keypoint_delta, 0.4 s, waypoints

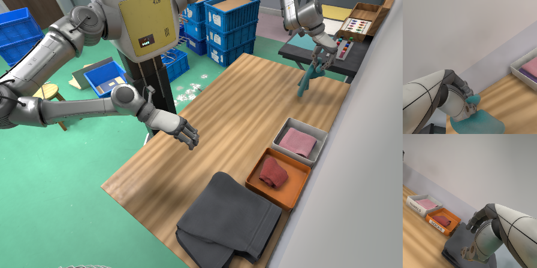R -84 545 418, 35 93 -4, 82 -33 -46, 41, tips 14 22 134, 25 79 135, 7 79 135, -11 80 132. L 497 574 828, 0 100 -1, -83 1 56, 5, tips 17 -42 133, 25 -62 135, 6 -65 136, -12 -60 132. Base. Camera 1601, -5 78 63, 100 7 0

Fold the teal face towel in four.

R502499494508495520500501520t500499500i500500500m500499500 L459450481506500495498500501t501486495i499507497m500507497r500501499 B500500500
